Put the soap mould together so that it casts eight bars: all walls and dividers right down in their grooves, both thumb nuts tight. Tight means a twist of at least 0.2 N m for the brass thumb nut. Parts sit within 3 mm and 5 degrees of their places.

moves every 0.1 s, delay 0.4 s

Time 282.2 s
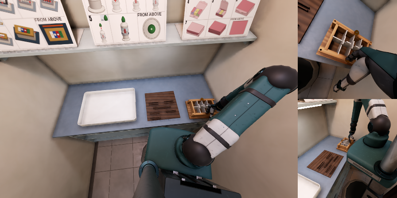C562 R625707322489586449529551581091t515492624i522595627m506600625e601566301

R496504514504560507500i499488507m501506502
R499504514504560506500m501507502
R501504514504560507500m500508501
R504504514503560507500i499495501m500509501
R505503513503556506500m499511501
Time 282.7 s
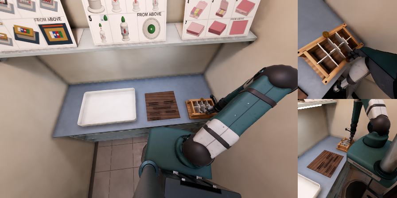C562 R620708329448586497584551518096t515492624i525614619m507599624e600566301

R501498510502535504500i498496501
R496494507500509501500m499512500
R491496501498479499500m499510499
R489499494497456497500i500501500
R490501489496445496500m499502499
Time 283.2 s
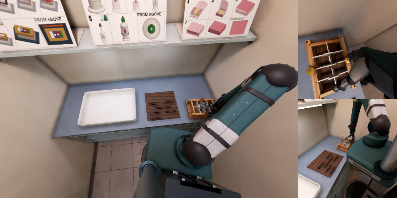C562 R624706337470579554553561441093t515492624i525603625m507597625e598566302

R492502488496442495500m500500499
R495502487496441495500m500497500
R498501486495441496500m500494500
R502501486495442496500m500494500
R505501486495442496500
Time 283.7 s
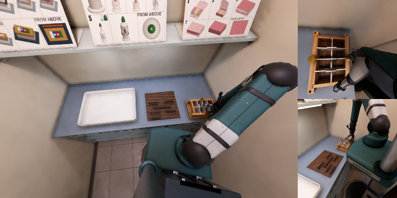C562 R620705335455581538572558461096t515492624i523601626m506609626e598564301

R508500488495442496500
R510500490495441496500
R512500492495441496500
R513499494495442496500
R515499498496442496500
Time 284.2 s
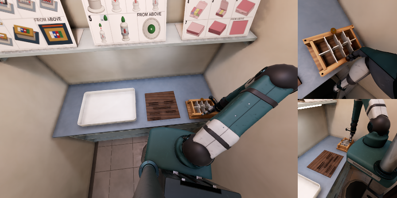C562 R620706325455586475573552544094t515492624i523601626m506602625e599564300

R515499502496442496500
R514499505495441496500
R513498507495441496500
R511498509496442496500
R509500510496446496500
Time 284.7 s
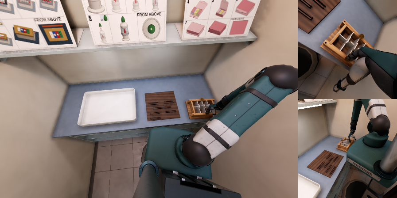C562 R628705320503584446509554584094t515492624i523601626m506602625e600565300

R505505507497466498500
R501511502499492499500
R497510495502522501500
R495509489504546503500
R494508488504557504500i501508498m501501500
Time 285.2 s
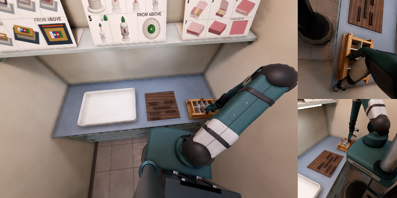C562 R637705326560577480432563538094t515492624i523601626m506602625e599566302

R492507488505559504500i501511497
R489507490505560504500i501513497m501502501
R487507492504560504500i501515496
R487507496504559505500i502516496m501502501
R486507499504559505500i503516495
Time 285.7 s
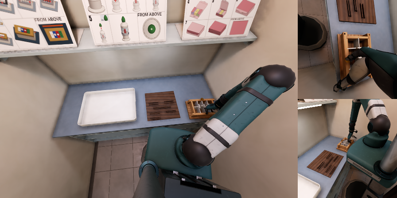C562 R634707323544580459454559566089t515492624i523592627m506600625e600568303

R486507502504559506500i503516495m502503500
R487507506504559506500i503515495
R489506509503559507500
R492506512503559507500i504512496
R495506514503559507500
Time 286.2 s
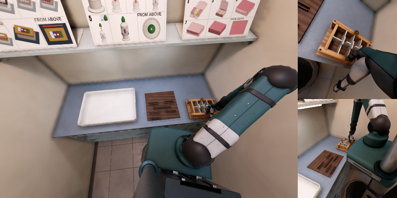C562 R625708322484586452537551578092t515492624i522597626m506600626e600566301

R497506515503559507500
R500505516503560507500i503510497m500504501
R504505516503560507500m499504501
R506505514504560507500i502510497m498505501
R507504513504556506500
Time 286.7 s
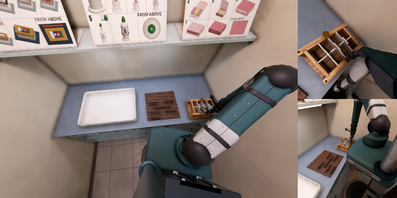C562 R620707329448585503585551510094t515492624i524603625m508600625e600565301

R504499509502535504500i502511496
R500495505500513502500m498506500
R498495503500503501500m498505500
Ri499495501m499501499
Ri498492502m500497499
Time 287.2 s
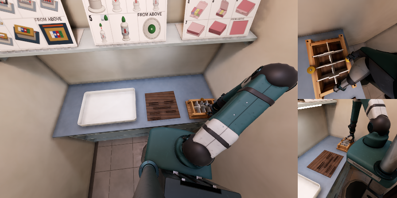C562 R624706337470579554553561441092t515492624i524601626m508599625e598565303

hold
Rm501498500
hold
R497500498499487499500
R492501495497464497500
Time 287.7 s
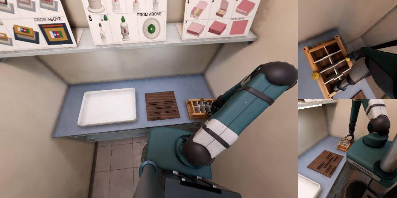C562 R624704339480577560539563432095t515492624i525602625m506604625e597564302

R491502491496448496500
R492502488496443496500
R494502486495442496500
R496501486495441496500
R500501486496441496500
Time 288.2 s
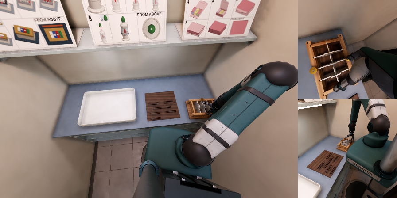C562 R622705337468579552555561443092t515492624i524597627m506602625e597564302

R504501486496442495500
R506501486496442496500
R509500488495442496500
R511500491495441496500
R513500494495441496500
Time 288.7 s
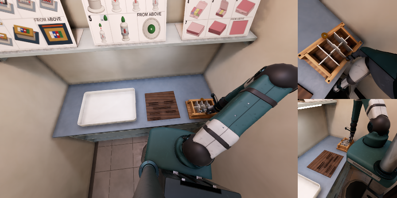C562 R619706328447585494583553520092t515492624i524597627m506602625e599564300

R514499497495441496500
R515498500495442496500
R514499502495442496500
R513499505495442496500
R512498509496442496500
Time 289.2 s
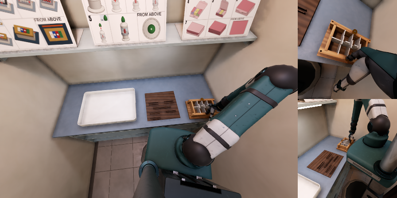C562 R625706320491585448526553581092t515492624i524597627m506602625e600565300

R511498511496441496500
R507502509497454497500
R503509505498478498500
R499511498501508500500
R495508492503536502500
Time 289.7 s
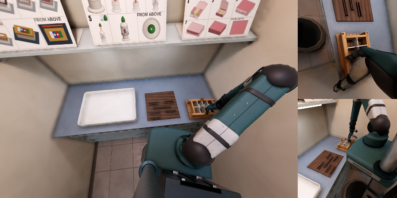C562 R635705323550579465446560559092t515492624i524597627m506602625e599566302

R493507488504553504500i500509497
R491507488504558504500i501511496
R489507490504559504500i501513495m500504500
R487507492504560504500i501515494m500505500
R486506495504560505500i502516493m501506500
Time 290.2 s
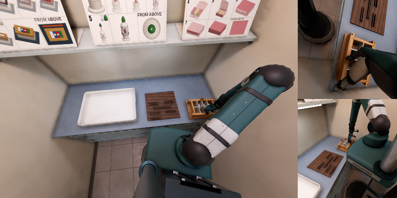C562 R636707325557578473438562548088t515492624i523593628m506598625e600568303

R486507498504559505500i503517492
R486506501504559505500i504515494
R486506504504559506500i503512496m501506500
R488506508504559506500i502507498
R490506510503559507500i501505500m502505501
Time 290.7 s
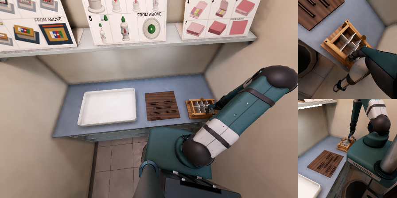C562 R628708322508584446503554584090t515492624i522595627m505599625e601567302

R492505512503560507500i499495503
R493505513503560507500i499493504
R496505514503560508500i499493503m501505501
R498506515503559508500i499496502m500504502
R499506515503559507500
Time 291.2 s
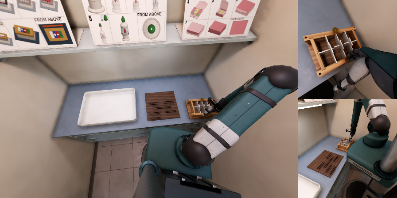C562 R620708327453587484579549536096t515492624i526609621m506600624e600566301

R500506515503560507500m498503503
R499503513502547506500
R495498510501524504500
R492496508
Rm495501500
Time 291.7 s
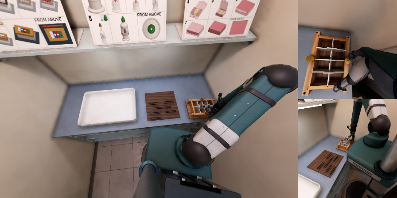C562 R623706335461580546567558454094t515492624i524601625m510602624e599565302

R498499502500501500500m497499499
R500499501m499497499
Rm501497499
hold
R499499500t500507500i500494500m501496499
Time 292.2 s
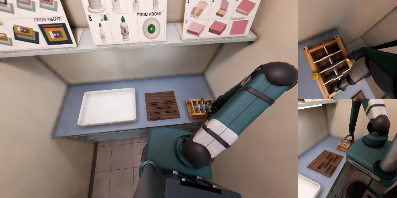C562 R624705338480577560539562432096t515492624i524601625m507605627e597564302

R500493500500496499500t500513500i500488500m500489500
R500488500501491498500t500513500i500488500m500488500
R500491499502481495500t500512500i500489500m500488500
R499499498502471492500t500513500i500488500m500488500
R499503497501467490500t500513500i500488500m500488500
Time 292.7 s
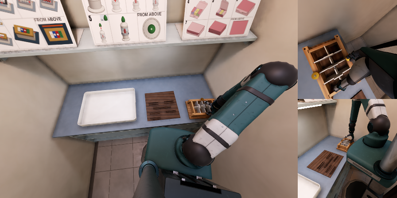C562 R624704338480577560539563432091t515494624i524599625m506601625e597564302

R500504497500466489500t500511500i500488500m500488500
R499505497500466488500t500501500i500499500m500499500
R499505497499466487500t501512498i500494499m500494499
R500505497498467487500t500502500i500497500m500495500
R501505497497467486500t500502500i500497500m500495500
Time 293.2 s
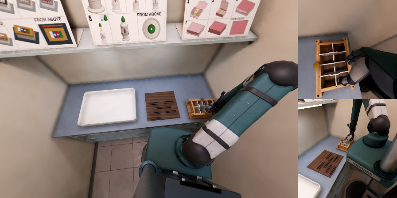C562 R623701338468579553564559451054t515513624i524581625m506583625e596561300

R501505497496467485500t500505499i500497499m500497499
R502505497496468485500t500499500i501500500m500499500
R502505497495469484500i500501500
R502505497494469483500
R503505497494469483500
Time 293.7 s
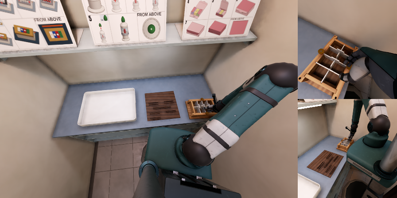C562 R623704335462588528592539501033t516524624i524571625m506573625e598563300

R503505498493470482500
R503505498493471482500
R504505498492473483500
R503504499493479486500
R502502500496485490500
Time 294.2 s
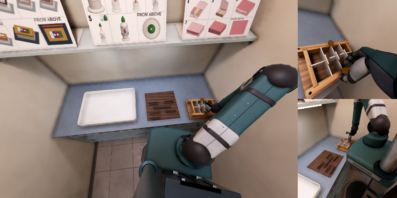C562 R625707332482598501583515553034t515523624i524572625m506571625e599566301

R501501500498492495500
hold
R500500500500500500500
hold
hold
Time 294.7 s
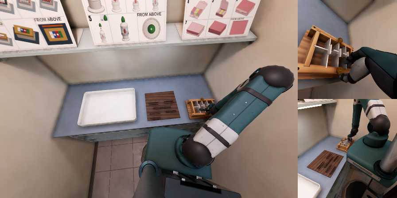C562 R628710331516598486551503586034t515522624i524572625m506571625e600569303

R500507499
R500515499
R500518500
R500516500
R500509500
hold
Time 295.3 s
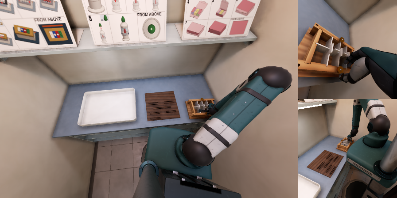C562 R629712330518597486549504587034t515522624i524572625m506571625e601570304

hold
Rt500504500i500496500m500495500
hold
Ri500496500m500495500
Rt500503500i500496500m500495500
Rt500503500i500496500m500495500
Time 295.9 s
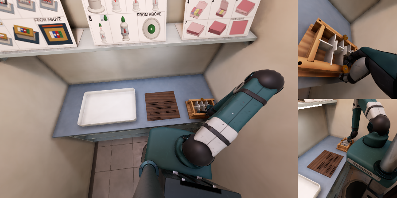C562 R629717330518597486549503587034t515522624i524572625m506571625e603576306

Rt500503500i500496500m500501500
R499501499t500503500i500495500
Rt499503500i500495500
Rt499499501i500494500
Rt499498500i500492499
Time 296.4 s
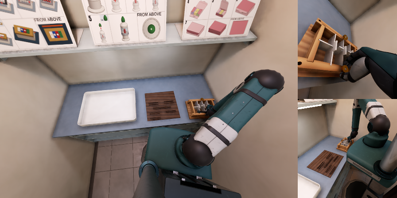C562 R629717331518597486549503587023t516527624i524566625m506565626e603576306

Ri500491499
Rt500502500i500494499
Rt501515497i499490497m500494498
R497502499t502527491i498485494m500488495
Rt504534485i497479491m499485493
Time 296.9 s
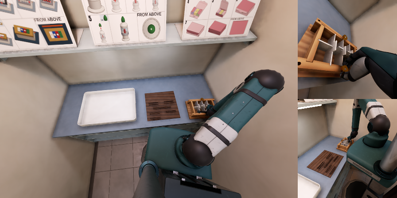C562 R629717331518597486549503587023t515527625i524564627m506567625e603576306

Rt503532486m499487494
Rt503532486i496478491
hold
Rm500489496
hold
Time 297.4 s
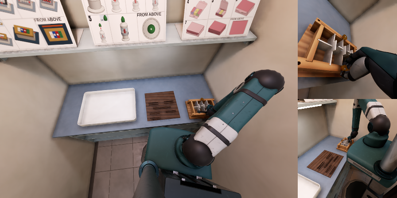C562 R629717331518597487550503587016t516531624i524563626m506562624e603576306

R498501500
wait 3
R499501500501503502500
R500501499504508504500t502531486
R500501499506512506500
R501501499507514507500
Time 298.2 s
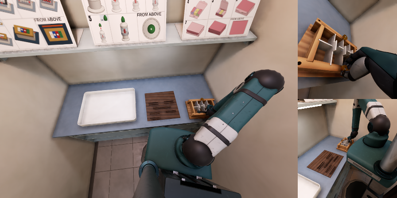C562 R629717331518597486550503587016t515532624i523563626m505562624e603576306

R501500498507515507500
R502500498507515507500
R502501498507515507500t507530487i497480492m501486494
R502500497508515507500
R502500497508515507500
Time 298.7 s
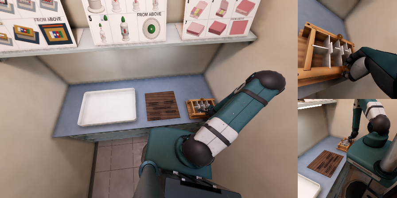C562 R629717331509599492563500578015t512532624i523562626m505563624e604576305

R502501497508516507500t510530487
R502501496508516507500
R502501496508515507500
R501501496508515507500
R501501496508515507500t511530487i496479492
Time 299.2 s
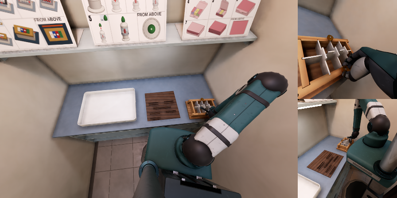C562 R629717330495600507583500556015t510533623i524562626m506563624e605577304

R500501497507513506500
R500501497505510504500t512530487
hold
R500501499501502501500t513530486
hold
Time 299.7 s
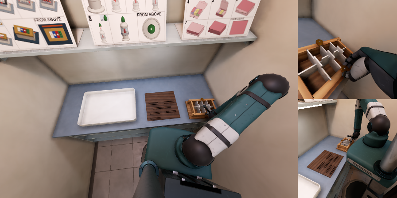C562 R629717330487596524595505532015t510533623i523562626m507563624e607578303

Rt514531486
Rt511524491i498483494m499489496
Rt504508498i500494498m499496499
Rt500499500i500501500m500501500
R499501499t500497500i499503500m500503500
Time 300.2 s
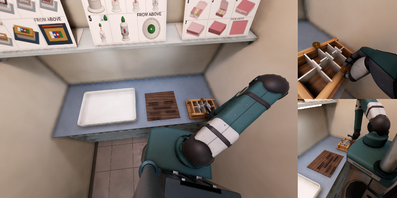C562 R629717330486595528596506526015t510533623i523562626m507563624e607578302

Rt500495500i499505500m500505500
Rt503490500i499510499m500511501
R500501499t504492501i500509499m500512502
Rt505495501i501504499m499513502
Ri501499500m499511502
Rm499510502
Rm500509503
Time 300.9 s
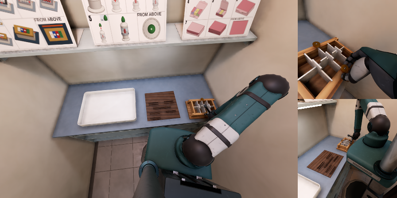C562 R629717330486595528597507525030t511525623i523571626m507568623e607578302

hold
Rm500508503
R501502502499499500500
R501502503496494498500m500508503
R500502504493487495500
R499501505490480491500
R498501507487475489500m501508503
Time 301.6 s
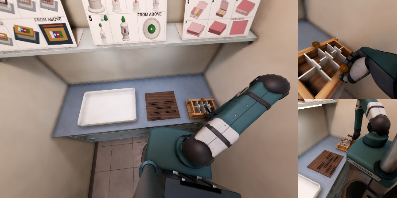C562 R629717329486595528597506525037t515522624i524572626m506575624e608578302

R497501507486473489500
R497501506486473488500
R497501505487473488500m501501501
R496501505487474489500m500499500
R496500504489479491500m500497499
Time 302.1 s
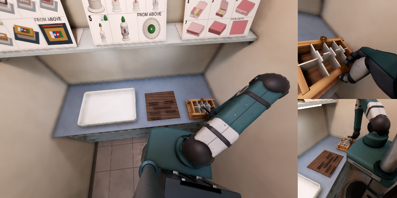C562 R629717329491599514589501545038t515522624i524572626m506578626e606577303

R498500502493485493500m500492498
R499500500496492496500m500492498
Rm500494499
hold
hold
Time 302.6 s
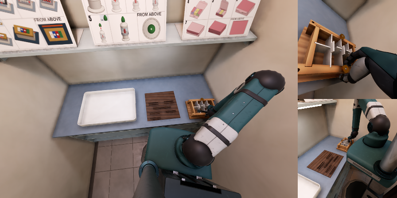C562 R629717330512599489558502582040t515522624i524572626m507581627e603576305

Rt501505500i500494500m500495500
Rm500495500
Ri500494500m500494500
Rt500504500i500499500m500494500
Rt500504500m500494500
Rt500504500i500500499m500497500
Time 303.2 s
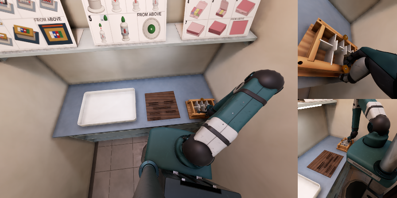C562 R629717330518597486549503587035t515522624i524571626m507572625e603576306

Rt500504500m500500499
Rt500505499i500495499m499495498
Rt501517494i499489497m499489495
Rt503528489i498483495m499483493
Rt503531486i498483494m499482492
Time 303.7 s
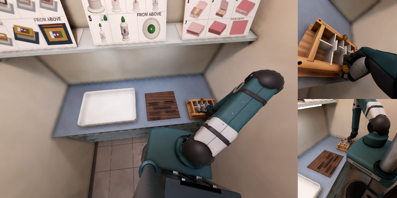C562 R629717330518597486549503587022t515529625i524567626m507565626e603576306

hold
Ri499485495
hold
Rt501529487
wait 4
Rt499529487
hold
hold
R499500500501504502500
